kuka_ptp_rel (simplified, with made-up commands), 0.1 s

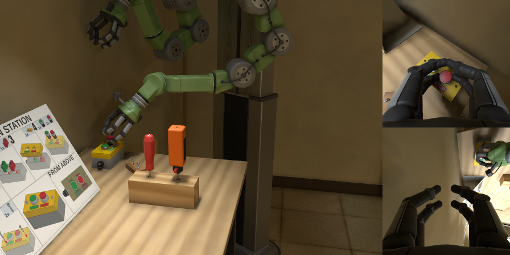R joints -3 -32 88 97 113 150 5, 481 -196 405, 64 -4 -77, -29 91 -29, 18, tips 18 -17 147, 18 17 146, -18 17 147, -18 -17 147. L joints -36 -28 64 55 -3 -53 128, 548 -73 92, 71 -25 -66, -33 -94 1, 0, tips 18 5 141, 18 -4 141, -18 -19 146, -18 19 146. Torso joints 816. Base. Camera 1309 1132 579, -66 -68 -31, -72 70 0

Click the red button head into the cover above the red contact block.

R: GRIP(18.4)
L: PTP_REL {A1 -0.03, A2 0.24, A3 -0.51, A4 -0.26, A5 -0.36, A6 0.58, A7 0.10}
L: SET_thumb({thumb_x -0.9, thumb_y 5.0, thumb_z 5.6})
L: SET_index({index_x 0.0, index_y -6.0, index_z 8.7})
L: SET_middle({middle_x 0.0, middle_y -5.7, middle_z 8.8})
L: SET_ring({ring_x 0.0, ring_y 5.6, ring_z 8.8})
